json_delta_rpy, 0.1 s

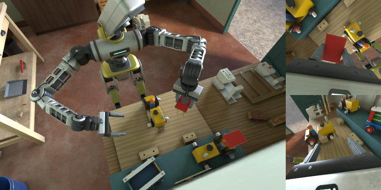R 487 -114 180, 20 88 -42, 97 -23 0, 90. L 529 194 278, 9 -1 -100, -79 -61 -7, 57. Base. Camera 809 -86 918, -52 15 -84, 34 94 -5

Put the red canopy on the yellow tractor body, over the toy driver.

{"left": {"position": {"x": -15.7, "y": -7.8, "z": 9.4}, "rotation": {"roll": 0.5, "pitch": 0.9, "yaw": -9.5}, "grip": 0.42}}
